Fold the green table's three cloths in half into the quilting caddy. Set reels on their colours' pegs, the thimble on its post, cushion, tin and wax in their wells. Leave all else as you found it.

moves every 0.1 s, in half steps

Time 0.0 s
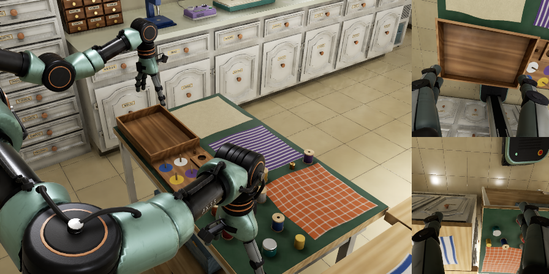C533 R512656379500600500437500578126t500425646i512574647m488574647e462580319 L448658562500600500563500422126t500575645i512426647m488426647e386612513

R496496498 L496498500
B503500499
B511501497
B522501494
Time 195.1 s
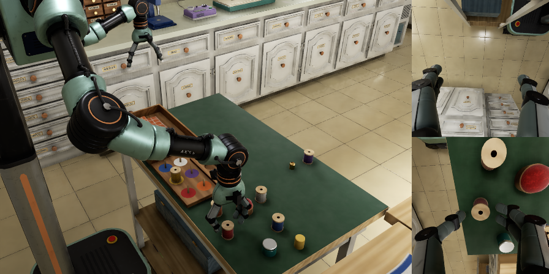C533 R511691436499600500584500554051t500465646i512534647m488534647e445595412 L429663654500600500416500446126t500575645i512426647m488426646e365623611

R498518500
hold
R496498500
hold
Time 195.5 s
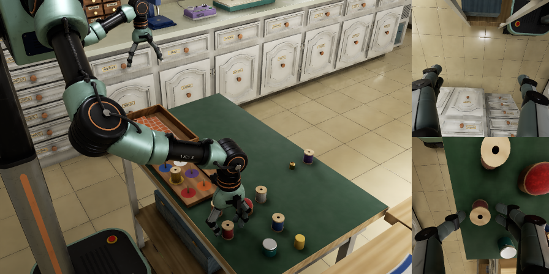C533 R511693436500600500584500554051t500465646i512534647m488534647e444598414 L429663654500600500416500446126t500575645i512426647m488426646e365623611

hold
hold
hold
R498496500
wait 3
Rt500505500i500495500m500494499
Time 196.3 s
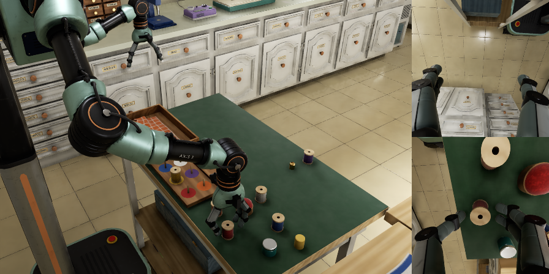C533 R511693436500600500584500554051t500465646i512534647m488534647e444598414 L429663654500600500416500446126t500575645i512426647m488426646e365623611

hold
Rt500505500i500495500
Rt500505500i500495500m500495500
Rt500505500i500495500m500496500
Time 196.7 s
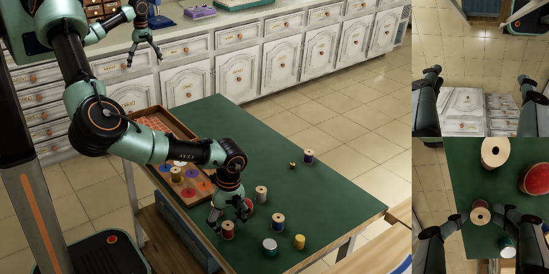C533 R511693436500600500584500554040t500471646i512528647m488528646e444598414 L429663654500600500416500446126t500575645i512426647m488426646e365623611

Rt500505500i500495500m500496500
Rt500505500i500495500m500496500
Rt500505500i500495500m500496500
Rt500505500i500495500m500496500
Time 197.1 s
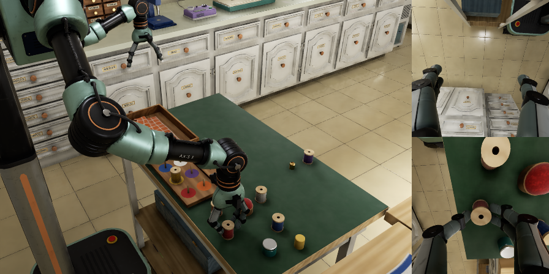C533 R511693436500600500584500554029t500477646i512523647m488523646e444598414 L429663654500600500416500446126t500575645i512426647m488426646e365623611

Rt500501500i500499500m500496500
Rm500496501
Rm500496500
Rt500504499i500497499m500499500
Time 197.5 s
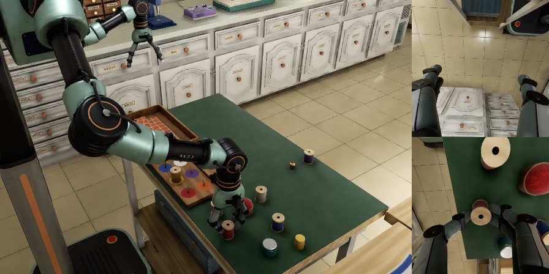C533 R511693436500600500584500554027t500477646i512522647m488520647e444598414 L429663654500600500416500446126t500575645i512426647m488426646e365623611

Rt500509497i500494498m500497498
Rt500510497i500493498m500496498
Rm500495498
Ri500493498
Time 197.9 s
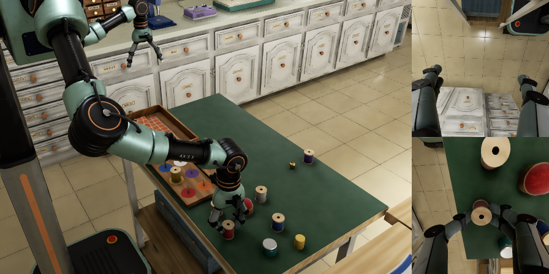C533 R511693436500600500584500554025t500479645i512522647m488520646e444598414 L429663654500600500416500446126t500575645i512426647m488426646e365623611

Ri500492498
Rt500509497m500494498
hold
hold
R496484500
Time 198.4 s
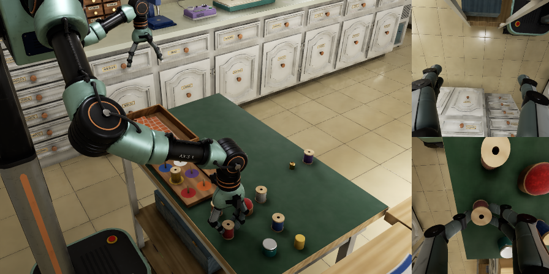C533 R511693436500600500584500554024t500479645i512522647m488520646e444598414 L429663654500600500416500446126t500575645i512426647m488426646e365623611

R496470500
R494462503t500510497i500491498m500494498
R493460505
R493460507
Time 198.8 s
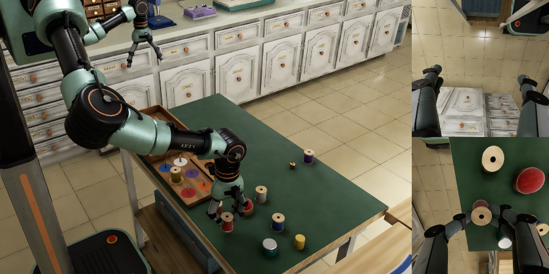C533 R510685437500600500584500554024t500479645i512522647m488520646e446590409 L429663654500600500416500446126t500575645i512426647m488426646e365623611

R489460509m500493498
R480462520
R473464529t500511496
R468470538502498500500i500490497
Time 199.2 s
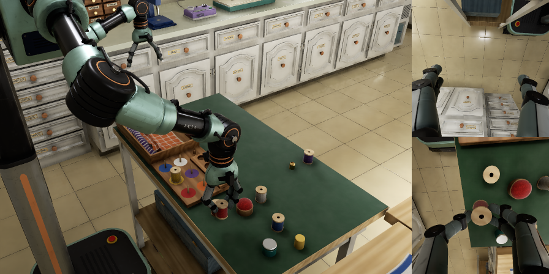C533 R506678442500600500584500554024t500479645i512522647m488520646e451575406 L429663654500600500416500446126t500575645i512426647m488426646e365623611

R465476542
R463484543500500500500
R463490543
R463494545
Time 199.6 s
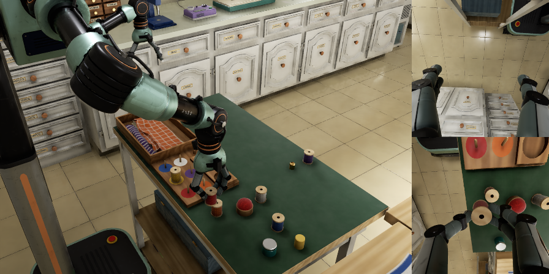C533 R499675452500600500584500554024t500479645i512522647m488520646e455568406 L429663654500600500416500446126t500575645i512426647m488426646e365623611

R465494544
R465494546
R465496546
R467498544
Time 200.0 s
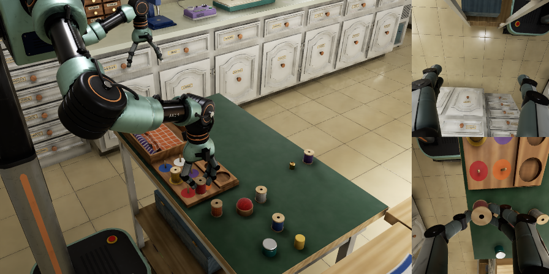C533 R491675462500600500584500554024t500479645i512522647m488520646e447581406 L429663654500600500416500446126t500575645i512426647m488426646e365623611

R469498542
R471498542
R472500537
R474504533
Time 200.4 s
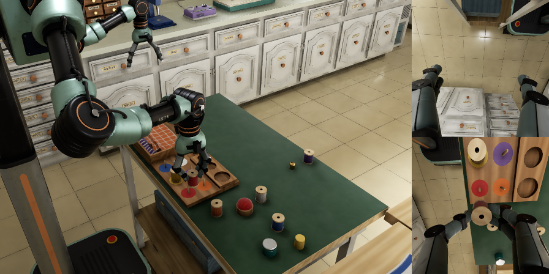C533 R486675471500600500584500554024t500479645i512522647m488520646e438596410 L429663654500600500416500446126t500575645i512426647m488426646e365623611

R477508531
R479510527
R482510522
R489506513
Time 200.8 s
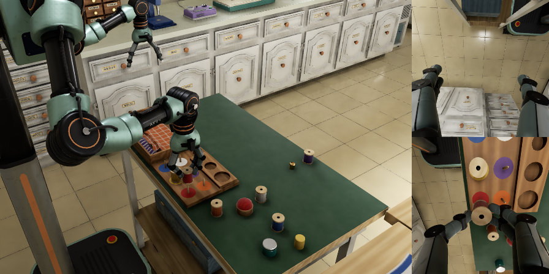C533 R482678477500600500584500554024t500479645i512522647m488520646e430607417 L429663654500600500416500446126t500575645i512426647m488426646e365623611

hold
R498498498
hold
hold
hold
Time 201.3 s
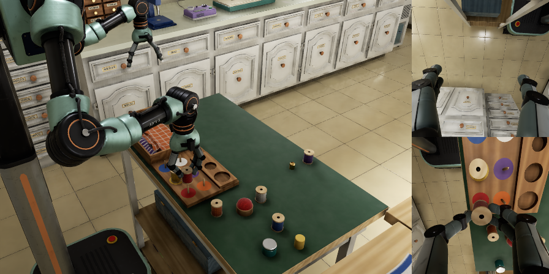C533 R482678477500600500584500554024t500479645i512522647m488520646e430608417 L429663654500600500416500446126t500575645i512426647m488426646e365623611

R498500498
R498504498
R500506498
R500508498
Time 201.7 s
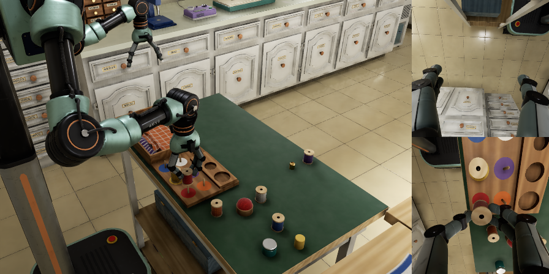C533 R482679476500600500584500554024t500479645i512522647m488520646e429609418 L429663654500600500416500446126t500575645i512426647m488426646e365623611

R498510498
R498510498
R498508498
R498508500
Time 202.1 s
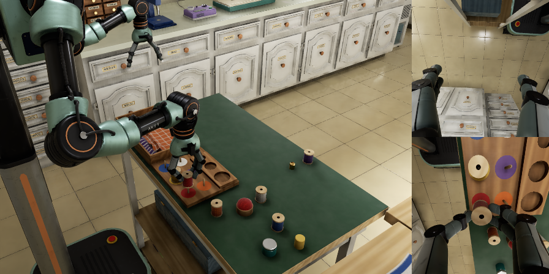C533 R482681476500600500584500554024t500479645i512522647m488520646e428610419 L429663654500600500416500446126t500575645i512426647m488426646e365623611

R498510500
R498510498
R498510498
R498510500
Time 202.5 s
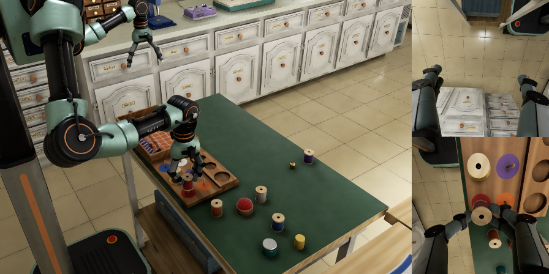C533 R482684476500600500584500554024t500479645i512522647m488520646e426612420 L429663654500600500416500446126t500575645i512426647m488426646e365623611

R498510500
R498510500
R498508500
R498508500
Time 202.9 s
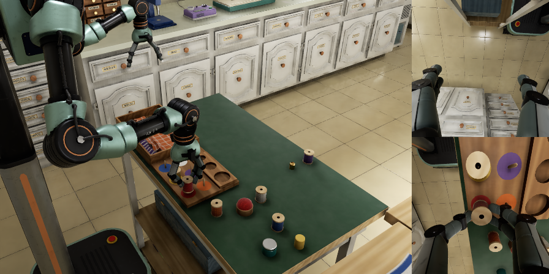C533 R482687476500600500584500554024t500479645i512522647m488520646e425614422 L429663654500600500416500446126t500575645i512426647m488426646e365623611

R498510498
R498510498
R498508498
R500504500
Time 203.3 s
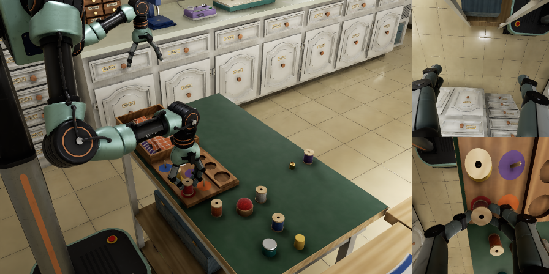C533 R482689476500600500584500554024t500479645i512522647m488520646e424615424 L429663654500600500416500446126t500575645i512426647m488426646e365623611

hold
R498500500
hold
Rt500510497m500492498
Rt500506498i500494498m500495498
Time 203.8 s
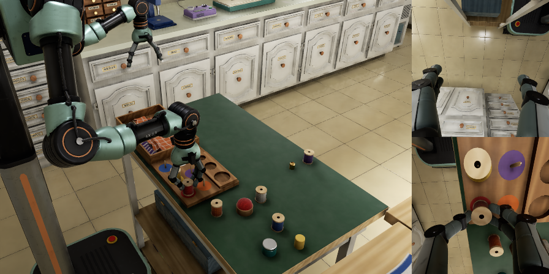C533 R482689476500600500584500554024t500479645i512522647m488520646e423616424 L429663654500600500416500446126t500575645i512426647m488426646e365623611

Rt500501500i500499500m500499500
Rt500499500i500501500m500501500
Rt500498500i500503500m500503500
R498498498t500497500i500504500m500504500
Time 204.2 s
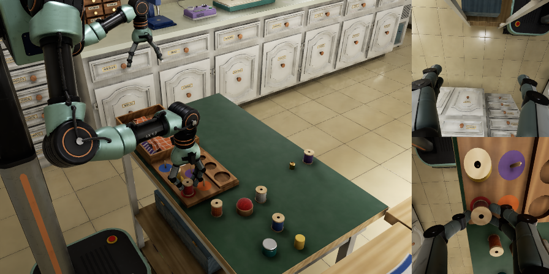C533 R482689476500600500584500554028t500477646i512523647m488521646e423616424 L429663654500600500416500446126t500575645i512426647m488426646e365623611

Rt500494500i500506500m500507500
Rt500488500i500510500m500511500
hold
hold
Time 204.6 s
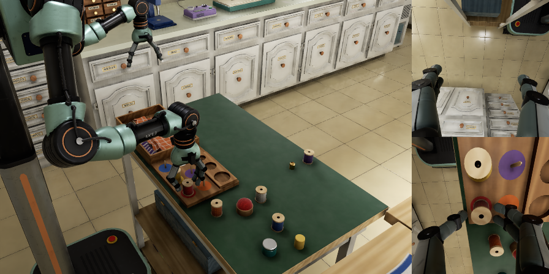C533 R482689476500600500584500554047t500467646i512532647m488531646e423615424 L429663654500600500416500446126t500575645i512426647m488426646e365623611

Rm500503500
hold
hold
R498494500
R498484500
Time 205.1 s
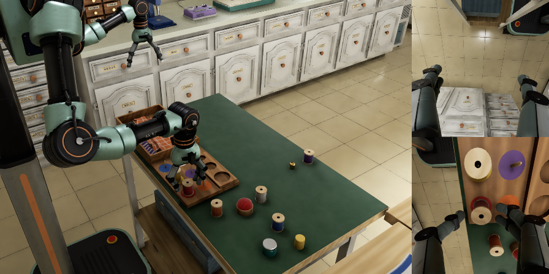C533 R482689476500600500584500554052t500465646i512534647m488534646e424615424 L429663654500600500416500446126t500575645i512426647m488426646e365623611

R498476498
R498470498
R498468498
R498470500
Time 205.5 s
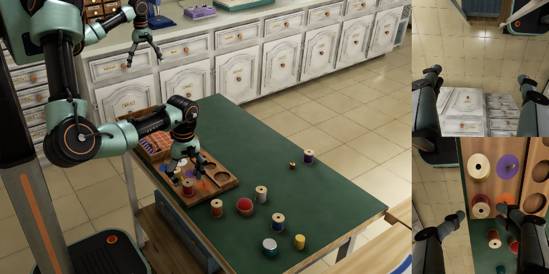C533 R482683476500600500584500554052t500465646i512534647m488534646e427611420 L429663654500600500416500446126t500575645i512426647m488426646e365623611

R498478500
R498488498
hold
R498498500
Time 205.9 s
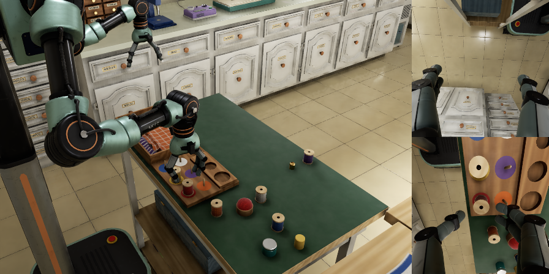C533 R482680476500600500584500554052t500465646i512534647m488534646e428609418 L429663654500600500416500446126t500575645i512426647m488426646e365623611

hold
R504498498
R515494490
R524490485
R532490482
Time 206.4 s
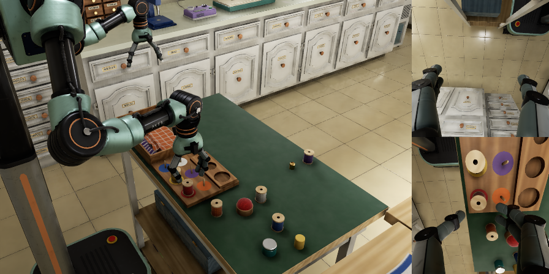C533 R485679475500600500584500554052t500465646i512534647m488534646e431607417 L429663654500600500416500446126t500575645i512426647m488426646e365623611

R536490480
R538488477
R542490477
R545494475
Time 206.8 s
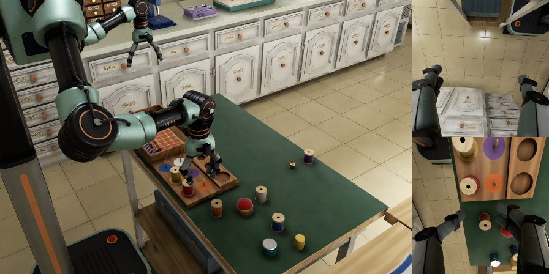C533 R494677470500600500584500554052t500465646i512534647m488534646e438602415 L429663654500600500416500446126t500575645i512426647m488426646e365623611

R547498474
R551498472
R553498472
R555498471
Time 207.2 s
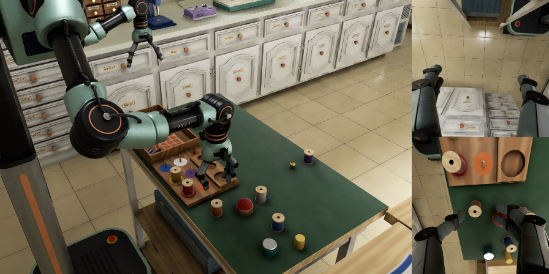C533 R506677464500600500584500554052t500465646i512534647m488534646e444601416 L429663654500600500416500446126t500575645i512426647m488426646e365623611

R555500473
R557498471
R557498471
R559500471
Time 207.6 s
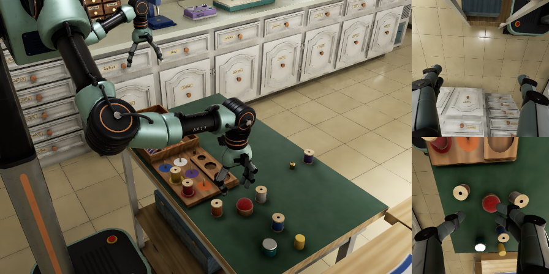C533 R519678457500600500584500554052t500465646i512534647m488534646e449603421 L429663654500600500416500446126t500575645i512426647m488426646e365623611

R557500473
R555500471
R553500472
R551502472
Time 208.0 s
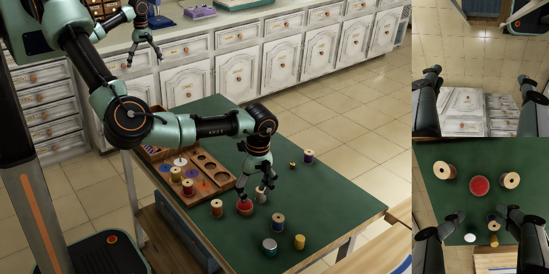C533 R531678451500600501584500554052t500465646i512534647m488534646e456605429 L429663654500600500416500446126t500575645i512426647m488426646e365623611

R553506470
R553514470
R547520472
R532524480
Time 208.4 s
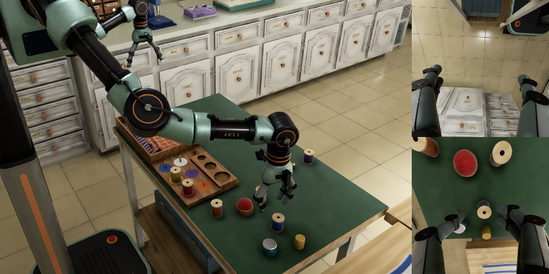C533 R543682445499600501584500554052t500465646i512534647m488534646e466605439 L429663654500600500416500446126t500575645i512426647m488426646e365623611

R519528488
R507530493
R500532498
R498534498
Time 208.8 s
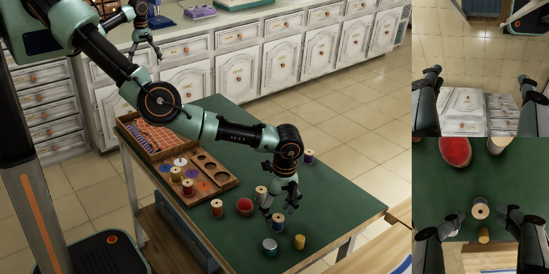C533 R546689443500600501584500554052t500465646i512534647m488534646e471604447 L429663654500600500416500446126t500575645i512426647m488426646e365624610

R498528500
R498514502
hold
hold
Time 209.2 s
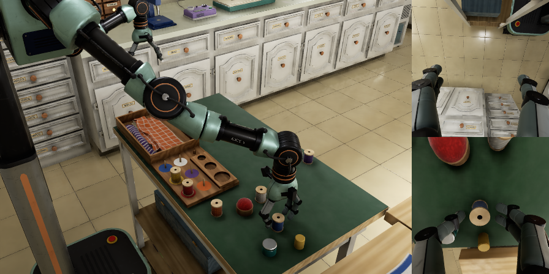C533 R546693443500600500584500554052t500465646i512534647m488534646e473603450 L429663654500600500416500446126t500575645i512426647m488426646e365623611

hold
hold
hold
hold
R496496500
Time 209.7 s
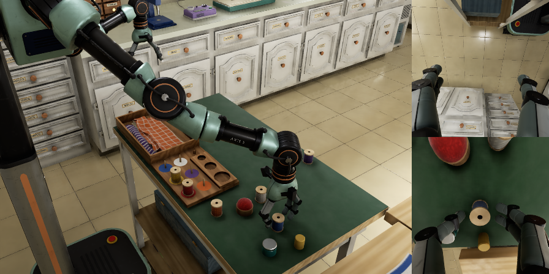C533 R546693443500600500584500554052t500465646i512534647m488534646e473603450 L429663654500600500416500446126t500575645i512426647m488426646e365623611

hold
hold
hold
R494496499t500505500i500494500m500495501
